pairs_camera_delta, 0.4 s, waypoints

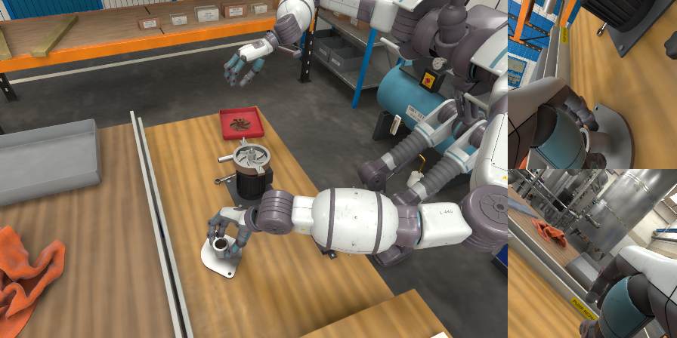R -58 -319 1177, -47 70 53, -74 2 -67, 27, tips 21 34 153, 29 81 154, 5 82 155. L -87 218 923, -40 82 40, 58 57 -59, 34, tips 22 -30 153, 30 -85 154, 6 -86 154. Base. Camera 1528, 2 -73 -68

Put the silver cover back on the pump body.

R: position x=+0 y=+0 z=+0 thumb thumb_x=+0 thumb_y=+0 thumb_z=+0 index index_x=+0 index_y=+0 index_z=+0 middle middle_x=+0 middle_y=+0 middle_z=+0 | L: position x=+3 y=-33 z=-21 grip=-18 thumb thumb_x=+3 thumb_y=-30 thumb_z=-9 index index_x=-1 index_y=+19 index_z=-5 middle middle_x=+0 middle_y=+12 middle_z=-3 | base forward=+0 left=+0 turn_left=+0.0
